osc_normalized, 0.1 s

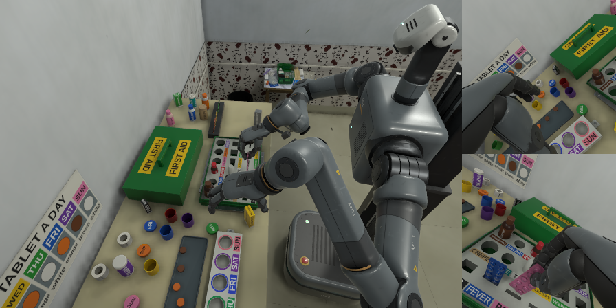R 481 62 126, 9 20 -98, 98 18 12, 0, tips 16 40 123, 24 54 124, 6 52 125, -14 42 57. L 440 378 297, 0 0 -100, -100 0 0, 96, tips 17 13 122, 29 -106 123, 6 -107 125, -18 -107 121. Base. Camera 365 711 833, 19 -66 -73, -97 -25 -2

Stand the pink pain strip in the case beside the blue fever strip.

[0.000, 0.000, 0.000, 0.000, 0.000, 0.000, 1.00, 0.000, 0.000, 0.000, 0.000, 0.000, 0.000, 0.000, 0.000, 0.000, 0.000, 0.000, 0.000, 0.000, 0.000, 0.000, 0.000, 0.000, 0.000, -1.00, 0.000, 0.000, 0.000, 0.000, 0.000, 0.000, 0.000, 0.000, 0.000, 0.000, 0.000, 0.000, 0.000, 0.000, 0.000]
